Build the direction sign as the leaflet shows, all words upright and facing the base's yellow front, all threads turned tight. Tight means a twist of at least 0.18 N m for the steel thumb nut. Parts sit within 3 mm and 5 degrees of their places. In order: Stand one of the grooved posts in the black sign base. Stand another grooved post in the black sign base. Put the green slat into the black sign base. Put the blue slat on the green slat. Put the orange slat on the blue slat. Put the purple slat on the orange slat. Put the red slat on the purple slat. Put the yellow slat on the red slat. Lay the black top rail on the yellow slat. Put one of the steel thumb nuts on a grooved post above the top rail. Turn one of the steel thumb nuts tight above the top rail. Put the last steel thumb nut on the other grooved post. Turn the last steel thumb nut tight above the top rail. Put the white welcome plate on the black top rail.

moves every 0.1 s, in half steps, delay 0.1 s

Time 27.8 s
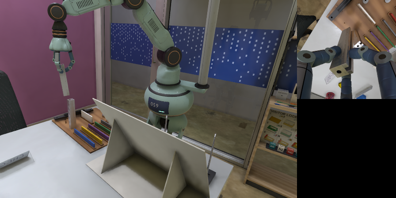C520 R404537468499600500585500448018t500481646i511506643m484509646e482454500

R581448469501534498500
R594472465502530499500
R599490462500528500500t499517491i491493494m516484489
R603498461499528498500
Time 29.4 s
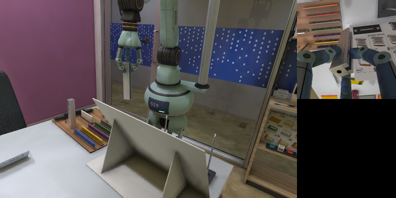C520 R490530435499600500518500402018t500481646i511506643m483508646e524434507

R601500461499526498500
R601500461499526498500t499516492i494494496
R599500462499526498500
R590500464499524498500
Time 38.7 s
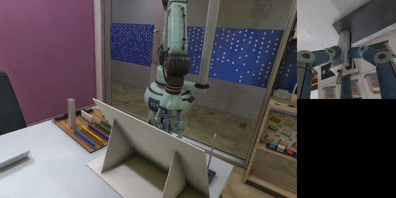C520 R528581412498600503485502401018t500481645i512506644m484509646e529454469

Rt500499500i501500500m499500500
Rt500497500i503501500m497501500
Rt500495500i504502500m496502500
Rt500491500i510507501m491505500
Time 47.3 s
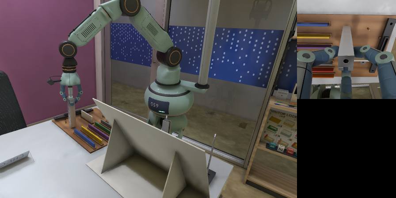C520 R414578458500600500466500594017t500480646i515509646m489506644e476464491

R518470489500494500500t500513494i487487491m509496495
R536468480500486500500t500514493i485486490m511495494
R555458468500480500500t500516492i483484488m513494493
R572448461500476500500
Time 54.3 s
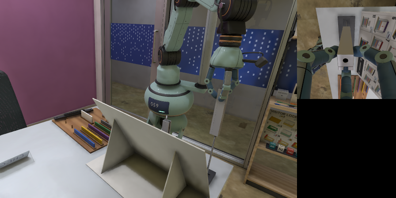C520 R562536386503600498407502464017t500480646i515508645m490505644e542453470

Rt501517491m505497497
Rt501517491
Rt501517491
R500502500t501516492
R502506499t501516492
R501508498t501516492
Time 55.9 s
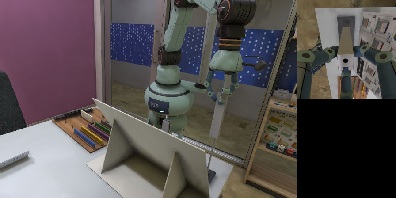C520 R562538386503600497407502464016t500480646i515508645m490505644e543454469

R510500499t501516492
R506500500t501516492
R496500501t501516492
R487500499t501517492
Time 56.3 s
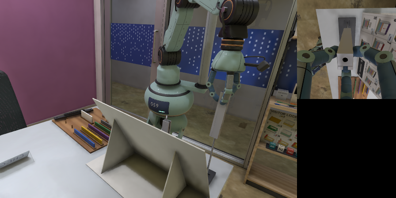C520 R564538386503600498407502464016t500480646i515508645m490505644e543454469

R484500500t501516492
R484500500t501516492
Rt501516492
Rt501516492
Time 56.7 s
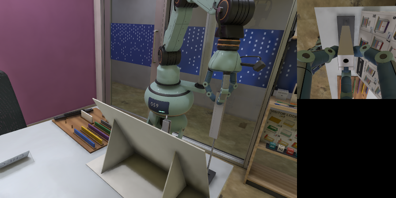C520 R561539386503600498407502464017t500480646i515508645m490505644e542453469

R506500500t501516492
R512500499t501516492
R510500499t501516492
Rt501516492
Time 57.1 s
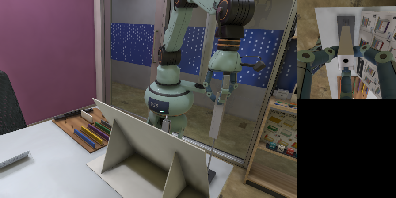C520 R562539386503600498407502464016t500480646i515508645m490505644e543454469

R500500500t501516492
Rt501516492
Rt501516492
Rt501516492
R500502500t501516492
R500518500t501516492m504497498
R498534501502500499500t501516492
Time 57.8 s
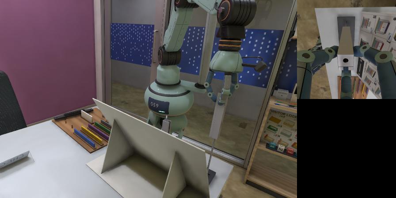C520 R562539385503600497407502464016t500480646i515508645m490505644e543454468

R498544501t501516492
R500550500t501516492
R500562500t501516492
R500570500t501516492
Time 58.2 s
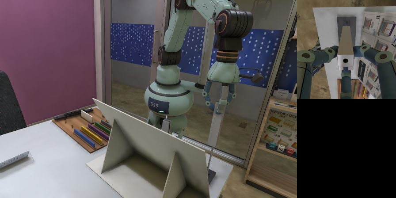C520 R562550385503600499407502464017t500480646i515508645m490505644e543457465

R499574502t501516492
R499574502t501516492
R501574502t501516492
R498568501t501517492
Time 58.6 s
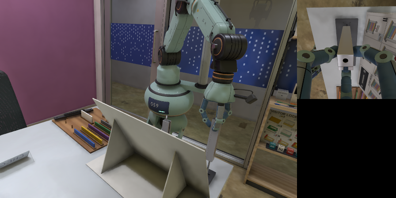C520 R562566385503600499407502464016t500480646i515508645m490505644e544463460

R499552502t501518491
R499536502t501517492
R499524502t501517492
R499518502t501517492
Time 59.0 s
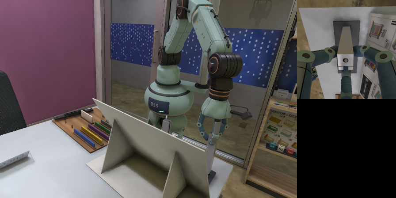C520 R562577385503600498407502464016t500480646i516508645m490505644e544467457

R499516502t501517491m504498498
R499514502t501517491
R499508502t501517491
R499504502t501516492
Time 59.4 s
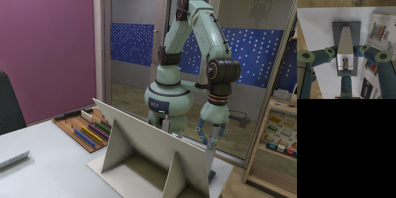C520 R562580385503600498407502464016t500480645i516508645m490505644e544468456

Rt501516492
Rt501516492
Rt501516492
R501502502502506499500t501517492
R501500502502510499500t501517492
R501500502502498499500t501516492
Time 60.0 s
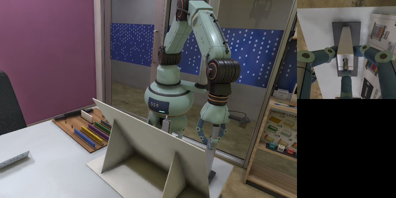C520 R562580385503600498406503467016t500480645i516508645m490505644e544468456

R501500504501486498500t501517491
R501500504501496498500t501518491
R501498504502512499500t501519490
R503498503502502499500t501518491
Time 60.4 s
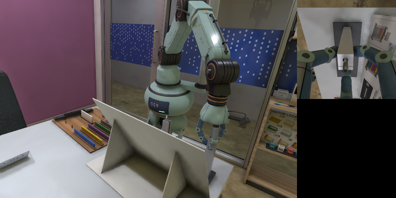C520 R562580385504600499406504465016t500481645i516508645m490505644e544468456

R503498503502488499500t501517491m503497498
R501500504502498499500t501517491
R501500504502512499500t501518491
R501500504500508500500t501517491
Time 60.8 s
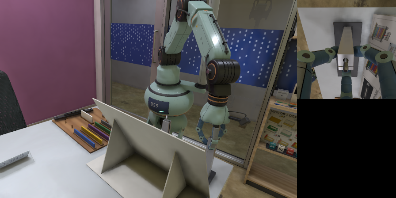C520 R562580385504600500406504466016t500481645i516509645m490506644e544468455

R501500502498496501500t501516492
R501502502499494502500t501516492
R500504500499496502500t501516492
Rt501517491
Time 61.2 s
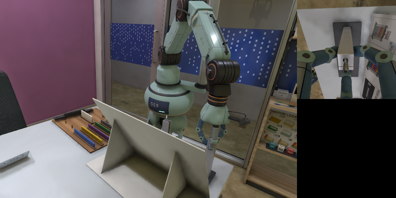C520 R562580385503600499406503465016t500481645i516509645m490506644e545468456

Rt501516492
Rt501516492
Rt501516492
Rt501512494i487486491m503498498
Rt500504499i496495498m501499500
Rt500499500i501500500m499501500
Rt500497500i503501500m497502500
Rt500496500i504502500m495503500
Rt500490500i508505500m488507502
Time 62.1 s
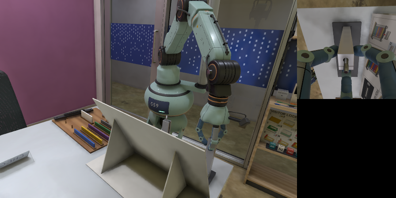C520 R562580385503600499406502465022t500478646i518510646m488507644e545468456

Rt500492500i508505500m488507502
Rt500496501i505503501
R500496500m495503501
R500476500
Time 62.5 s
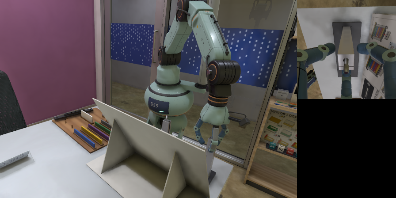C520 R562580385503600499406502465042t500470646i526515646m476514646e545468456

R500452500
R500428500
R499418498
R499432498
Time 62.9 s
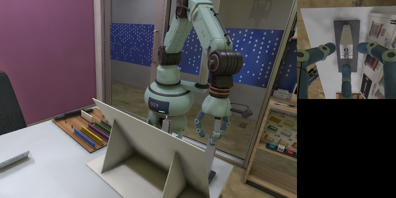C520 R562569385503600498406502465043t500470647i526515647m475514646e544462461

R496450501t500506500i495498500m504498501
R480474512500498500500
R459490524500496500500t500502500i498499500m502499500
R436496539500494500500t500505498i493496497m506496497
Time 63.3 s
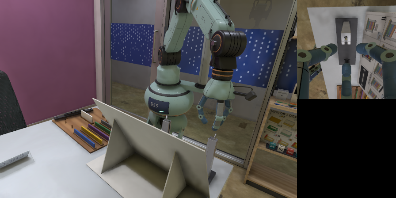C520 R559560387503600498407502464035t500475647i522513647m478513647e541457465

R418494548501492502500t500501500i499499500m501499500
R409494554502490501500
R408494557502490501500m499501501
R407494555502490501500
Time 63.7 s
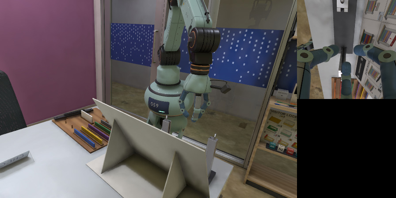C520 R541559398503600499409502458032t500476647i520512647m479512647e533450474

R407494555502488501500
R407496555501488502500
R405496556501490502500
R406496557502490501500
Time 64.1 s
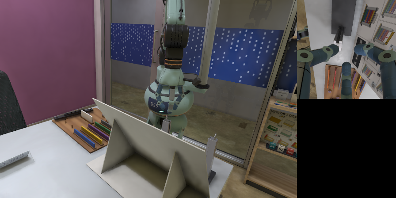C520 R521557410502600499413501450032t500476647i521512647m479512647e525444482

R406498557502490501500
R407502555501488502500
R407506555501486502500
R409512554502486501500
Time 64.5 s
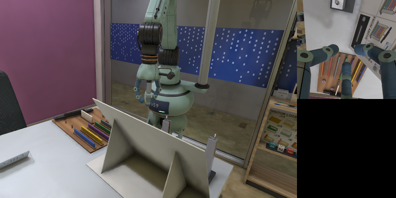C520 R501557423502600499418501443032t500476647i521512647m479512647e519442489

R409520554502486501500
R411530552501488502500
R413540551501490502500
R420554547501490502500
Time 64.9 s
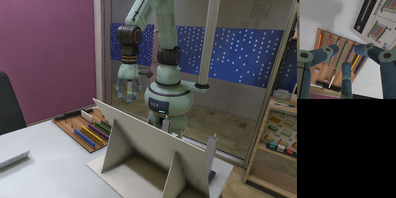C520 R481563434502600499424501435032t500476647i521512647m479512647e512443490

R431568542501490504500
R447584534501490504500
R458594526501490502500
R464596520501490502500
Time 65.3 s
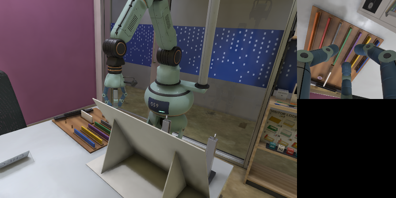C520 R467579443501600500429501430032t500476647i521512647m479512647e501451484

R470590519501490502500
R477572515
R484548511499496502500
R491524507
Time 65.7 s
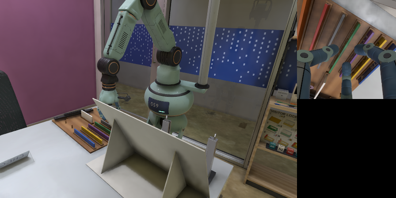C520 R461596447501600501433501426032t500476647i521512647m479512647e492460478

hold
hold
hold
R496516495500498500500t500503499i497498499m503498499
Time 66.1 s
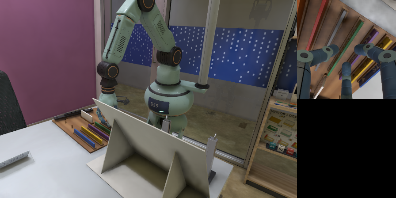C520 R461598447500600500434500425032t500476647i521512647m479512647e491460478

R493532491t500508497i491495496m509494496
R493538491t500504499i496498499m504498499
R496534495t500507497i491495496m508495496
R499532498t500497502i503502502m496502502
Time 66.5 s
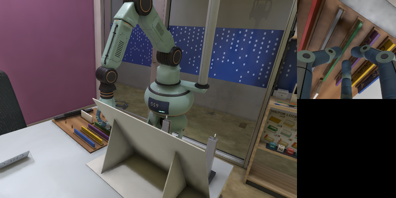C520 R459605446500600500434500425017t500483645i514508644m486508644e488466475

R500528500t500496502
R500516500i506503503
R500506500
hold
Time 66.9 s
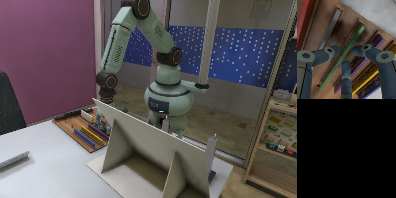C520 R459609446500600500434500425026t500479647i518510647m482510646e487469473

Rt500505500i496498500m504498500
hold
Rt500505500i495497500m504498500
Rt500505500i495497500m504498500
Rt500505500i495497500m504498500
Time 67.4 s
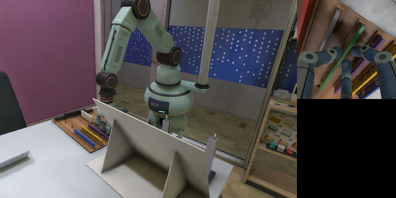C520 R459609446500600500434500425016t500484647i514508647m485508646e487469473

Rt500505500i495497500m504498500
Rt500500499i495497500m504498500
Rt500500499i494496499m504497500
Ri494496499m505497500
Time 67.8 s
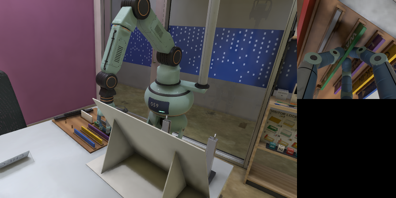C520 R459609446500600500434500425009t500486647i509506648m489507647e487469473

Rt500501500i498498499m505497500
Ri500499499m505497500
Rt500508496i490493494m508495494
Rt500516492i481488487m516490488
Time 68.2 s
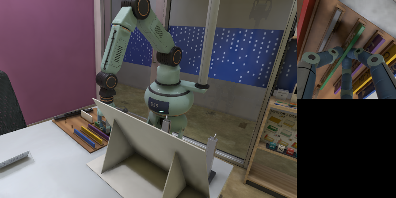C520 R459609446500600500434500425005t500485647i508505647m493505648e487469473

Rt500521488i475485480m522486481
Ri477486482m522487482
Ri476486481m522487482
Rt500519489
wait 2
R500484500
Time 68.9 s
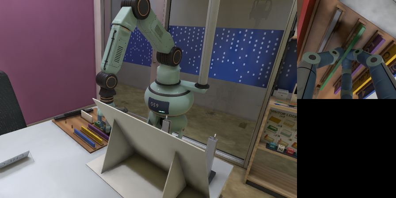C520 R459609446500600500434500425001t500487646i505504646m494504646e487469473

R500468500
R500456500
R500446500
R498428499500498500500
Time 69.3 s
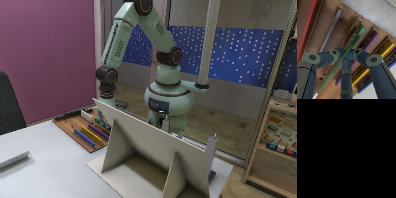C520 R459600446500600500434500425001t500487646i505504646m494504646e490463477

R499410498
R500400500
R500400500502498499500
R499398498
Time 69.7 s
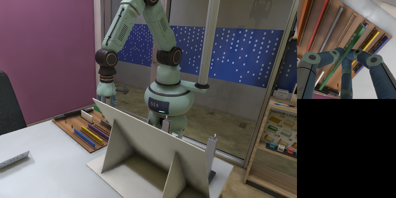C520 R459579446500600500435500424001t500487646i505504646m494504646e499451486

R503398495
R518404489
R536414480
R557436467502498499500
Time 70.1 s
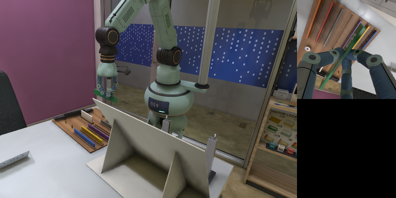C520 R463558443500600500436500424001t500487646i505504646m494504646e508442495

R575460456
R585482449500498500500
R589494448
R590500450
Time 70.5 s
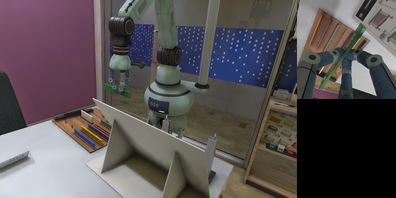C520 R481553433499600501437500423001t500487646i505504646m494504646e516440494

R590500450499498498500
R590502450
R588502450
R587502449
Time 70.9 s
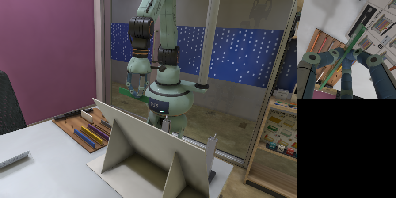C520 R501553422499600501437500422001t500487646i505504646m494504646e521441490

R587500449499498498500
R590500450
R590500450
R590502450
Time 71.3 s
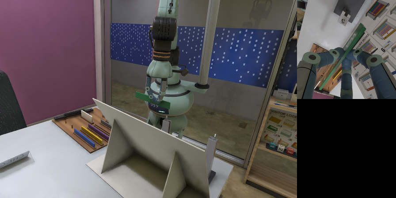C520 R520553411499600501438500422001t500487646i505504646m494504646e527444483

R588502450498498499500
R588502450
R588502450
R584510452500498500500
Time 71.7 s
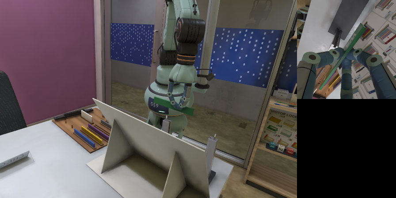C520 R539553400500600500439500421001t500487646i505504646m494504646e534448475

R577520456
R548532472
R520538488
R502526499
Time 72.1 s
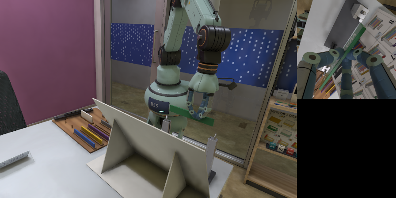C520 R551559393499600501439500421001t500487646i505504646m494504646e539455468

hold
hold
hold
R499512498501500496500
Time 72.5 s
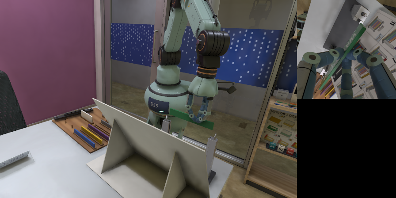C520 R551560393500600500439500421001t500487646i505504646m494504646e539455467

R499524498
R499528498501500496500
R502524499501500496500
R502514499501500496500
